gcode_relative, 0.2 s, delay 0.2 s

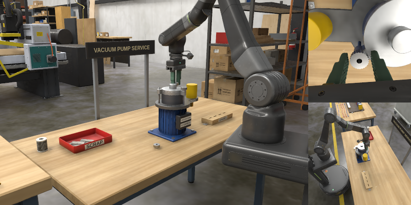R 539 -245 249, 0 0 -100, 13 99 0, 37. Base. Camera -97 1036 514, 50 -83 -25, -86 -51 0

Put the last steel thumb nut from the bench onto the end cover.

G91 G1 X0.1 Y0.8 Z6.5 A0.0 B0.0 C0.7 S42.0
